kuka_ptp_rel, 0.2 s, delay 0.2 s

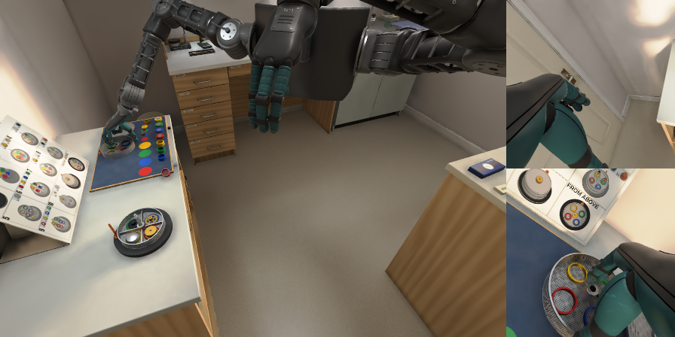R joints 43 111 -89 105 36 -25 91, 303 -702 911, 1 -1 -100, 68 -73 2, 89, tips 15 -6 124, 23 96 127, 6 101 125, -10 40 66. L joints 113 34 -78 102 80 -96 66, 520 81 1338, 0 0 -100, -100 0 0, 96, tips 15 12 123, 21 -106 124, 4 -106 125, -13 -107 122. Torso joints 414. Base. Camera 872 220 1537, -66 -34 -67, -42 91 -4

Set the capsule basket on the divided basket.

R: PTP_REL {A1 0.02, A2 -0.10, A3 -0.04, A4 -0.02, A5 -0.14, A6 -0.06, A7 0.15}
R: GRIP(90.2)
